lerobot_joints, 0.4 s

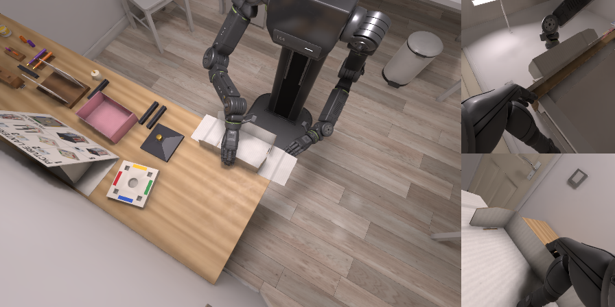R joints 31 21 -48 101 12 -62 33, 556 -24 822, 22 9 -97, 90 35 24, 81, tips 12 -10 102, 17 83 106, 3 90 106, -11 90 102, -24 87 86. L joints -29 5 4 101 130 -32 -127, 396 164 732, 74 -33 -58, -53 23 -81, 81, tips 12 10 103, 18 -89 104, 3 -90 106, -11 -90 102, -23 -88 86. Torso joints 695. Base. Camera 869 167 1734, -32 -20 -93, -51 86 -2
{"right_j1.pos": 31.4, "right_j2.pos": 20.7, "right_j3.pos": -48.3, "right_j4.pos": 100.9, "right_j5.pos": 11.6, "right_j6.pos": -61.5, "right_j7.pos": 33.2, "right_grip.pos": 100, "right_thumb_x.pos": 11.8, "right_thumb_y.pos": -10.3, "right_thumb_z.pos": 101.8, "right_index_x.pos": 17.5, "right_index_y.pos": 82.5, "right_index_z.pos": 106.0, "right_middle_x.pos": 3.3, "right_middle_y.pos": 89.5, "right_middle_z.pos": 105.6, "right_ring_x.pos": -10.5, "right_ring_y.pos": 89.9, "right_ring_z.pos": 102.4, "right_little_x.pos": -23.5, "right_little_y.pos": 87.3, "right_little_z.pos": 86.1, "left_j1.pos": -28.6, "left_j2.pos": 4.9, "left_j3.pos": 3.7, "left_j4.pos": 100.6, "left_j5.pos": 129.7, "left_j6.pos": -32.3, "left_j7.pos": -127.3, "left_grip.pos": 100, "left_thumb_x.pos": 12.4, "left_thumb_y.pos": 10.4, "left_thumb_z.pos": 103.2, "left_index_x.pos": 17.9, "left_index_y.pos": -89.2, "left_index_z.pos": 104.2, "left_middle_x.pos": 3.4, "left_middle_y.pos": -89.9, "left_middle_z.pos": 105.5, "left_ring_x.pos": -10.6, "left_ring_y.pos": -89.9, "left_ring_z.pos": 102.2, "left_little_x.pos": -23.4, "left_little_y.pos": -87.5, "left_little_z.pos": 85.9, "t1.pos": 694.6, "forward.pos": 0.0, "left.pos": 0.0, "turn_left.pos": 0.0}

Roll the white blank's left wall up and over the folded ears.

{"right_j1.pos": 30.8, "right_j2.pos": 20.7, "right_j3.pos": -48.4, "right_j4.pos": 100.5, "right_j5.pos": 10.9, "right_j6.pos": -60.5, "right_j7.pos": 33.5, "right_grip.pos": 85, "right_thumb_x.pos": 13.1, "right_thumb_y.pos": -6.1, "right_thumb_z.pos": 102.8, "right_index_x.pos": 17.5, "right_index_y.pos": 79.2, "right_index_z.pos": 106.4, "right_middle_x.pos": 3.3, "right_middle_y.pos": 89.0, "right_middle_z.pos": 105.5, "right_ring_x.pos": -10.5, "right_ring_y.pos": 89.7, "right_ring_z.pos": 102.4, "right_little_x.pos": -23.9, "right_little_y.pos": 88.3, "right_little_z.pos": 85.3, "left_j1.pos": -27.1, "left_j2.pos": 13.2, "left_j3.pos": -0.2, "left_j4.pos": 106.5, "left_j5.pos": 128.2, "left_j6.pos": -25.5, "left_j7.pos": -118.6, "left_grip.pos": 100, "left_thumb_x.pos": 13.0, "left_thumb_y.pos": 11.3, "left_thumb_z.pos": 102.8, "left_index_x.pos": 17.8, "left_index_y.pos": -88.6, "left_index_z.pos": 104.3, "left_middle_x.pos": 3.4, "left_middle_y.pos": -90.1, "left_middle_z.pos": 105.5, "left_ring_x.pos": -10.5, "left_ring_y.pos": -89.5, "left_ring_z.pos": 102.0, "left_little_x.pos": -23.4, "left_little_y.pos": -88.2, "left_little_z.pos": 85.9, "t1.pos": 693.9, "forward.pos": 0.1, "left.pos": 0.1, "turn_left.pos": 0.0}
